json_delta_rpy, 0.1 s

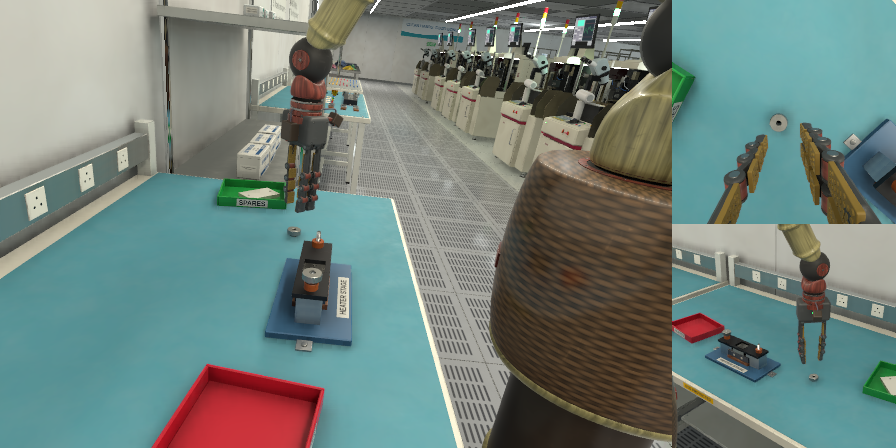R 620 -22 944, 2 0 -100, -92 40 -2, 41. Camera 228 767 1257, 33 -86 -38, -91 -39 11

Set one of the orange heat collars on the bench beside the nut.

{"arm": {"position": {"x": -11.7, "y": 12.8, "z": 14.3}, "rotation": {"roll": -0.1, "pitch": -0.1, "yaw": -7.5}}}
